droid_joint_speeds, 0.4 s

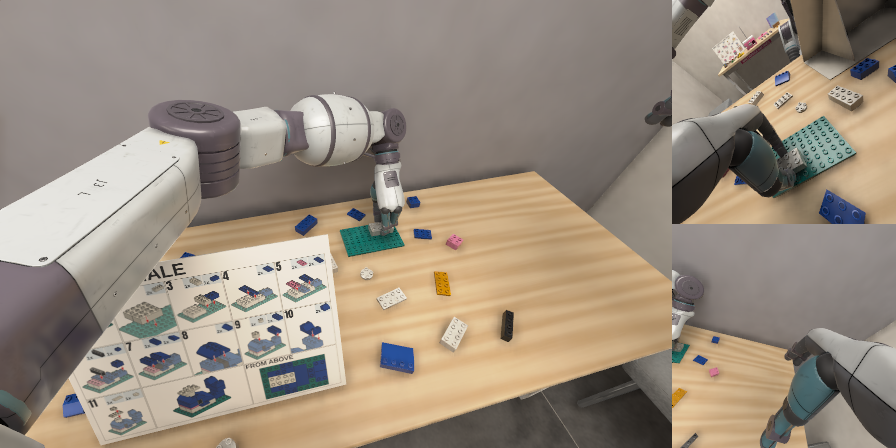R joints 90 69 -29 118 -109 95 -144, 654 -397 405, 0 0 -100, 100 0 0, 119, tips 21 -14 152, 30 130 154, 6 130 155. L joints 112 13 -101 55 124 -90 -117, 775 -8 36, 2 0 -100, 91 42 2, 13, tips 22 -35 153, 23 -80 154, 9 -56 79. Torso joints 403. Base. Head 11 46. Camera 224 15 595, 68 13 -72, 19 -98 0

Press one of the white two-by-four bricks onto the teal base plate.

[0.00, 0.00, 0.00, 0.00, 0.00, 0.00, 0.00, 0.00, 0.000, 0.000, 0.000, 0.000, 0.000, 0.000, 0.000, 0.000, 0.000, -0.02, -0.02, 0.00, -0.03, -0.02, 0.00, -0.01, 1.00, -0.002, -0.001, -0.001, 0.002, 0.002, -0.003, 0.000, 0.000, 0.000, -0.001, 0.000, 0.000, 0.000, 0.00, 0.00]
